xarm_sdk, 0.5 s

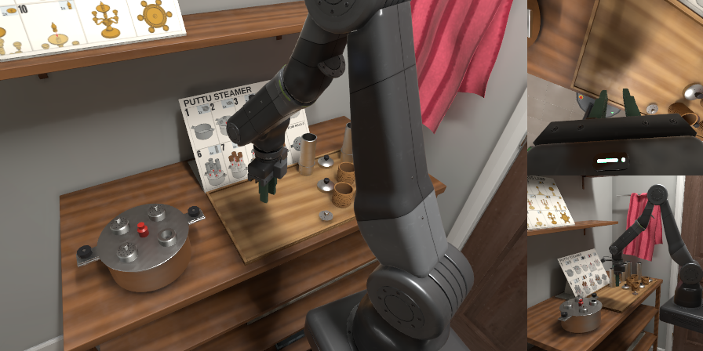R 463 96 131, 0 0 -100, 60 -80 -1, 28. Base. Camera -124 322 703, 73 -27 -63, -35 -94 -1
arm.set_servo_cartesian([463.4, 95.5, 131.2, -179.6, 0.0, 36.8])
arm.set_gripper_position(213)
base.move(0.0, 0.0, 0.0)

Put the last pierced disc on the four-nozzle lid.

arm.set_servo_cartesian([441.8, -19.0, 109.2, -179.9, 0.1, 36.8])
base.move(0.1, -0.1, 0.0)
